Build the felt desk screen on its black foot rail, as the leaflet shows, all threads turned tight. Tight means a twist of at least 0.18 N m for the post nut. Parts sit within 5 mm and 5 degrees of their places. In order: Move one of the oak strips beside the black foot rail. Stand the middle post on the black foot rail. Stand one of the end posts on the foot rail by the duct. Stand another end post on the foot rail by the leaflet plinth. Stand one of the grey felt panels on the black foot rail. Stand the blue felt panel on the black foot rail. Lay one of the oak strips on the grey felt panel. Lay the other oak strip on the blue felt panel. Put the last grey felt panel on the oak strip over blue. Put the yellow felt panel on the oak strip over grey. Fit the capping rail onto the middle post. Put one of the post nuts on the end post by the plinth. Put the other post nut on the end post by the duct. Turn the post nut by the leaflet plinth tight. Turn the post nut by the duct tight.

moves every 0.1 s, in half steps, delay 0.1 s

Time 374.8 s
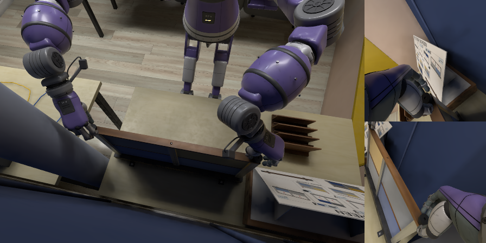C565 R422645310500600500540500408029t515525624i523568625m507568625r490540566e405593405 L549645283499600500402499522028t515475624i523432626m506431626r490459566e573584346

R500500502
L500500502500500500500
R500500500500500500500
hold
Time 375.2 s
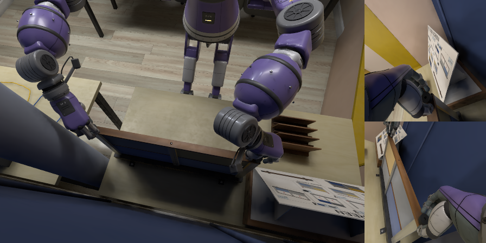C565 R422645310500600500551500414028t515525624i523568625m507568625r490540566e406594403 L549645284499600500400499503028t515475624i523432626m506431626r490459566e566586346

R500500500 L500500498500500500500
hold
hold
R500500500500502500500t500504500i500497500m500496500 L500500500500502500500t500497501i500505500m500505500
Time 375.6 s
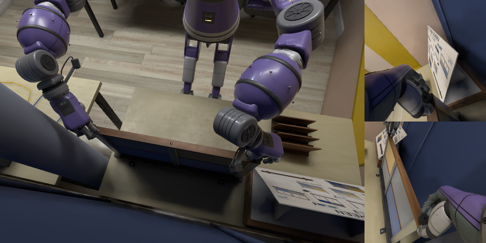C565 R422645310500600500551500414028t515525624i523568625m507568625r490540566e406594403 L549645284499600500400499503028t515475624i523432626m506431626r490459566e566586346

R500500500500504500500t500506500i500496500m500495500 L500500500500504500500t500496501i500506500m500506500
R500500500500504500500 L500500500500504500500t500496500i500506499m500506499
Rt500505500i500496500m500495500 Lt500494500i500505500m500505500
R500500500500502500500t500499500i500496500m499500500 L500500500500502500500t501491498i500504499m500504499
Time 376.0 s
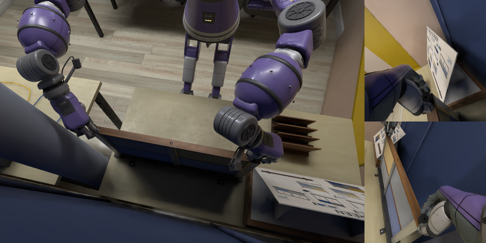C565 R422645310500600500549500413021t515529625i523565625m507565626r490540566e406594404 L549645284500600500400500505021t515472625i524437626m506436626r490459566e567586346

R498500500500506500500t500502499i500501500m500499499 L500500500500506500500t502478493i499510497m500509496r500500498
R498502500500518500500t501516495i499495498m499493497r500500499 L500500500500518500500t503467486i498516494m499515492r500500497
R500500500500532500500t503528490i498490496m500487495r500500497e495480513 L500500500500534500500t503473489i498514495m499512494
R502500500500548500500i498488496 L502500500500562500500t501482493i498511496m499508496r500500497
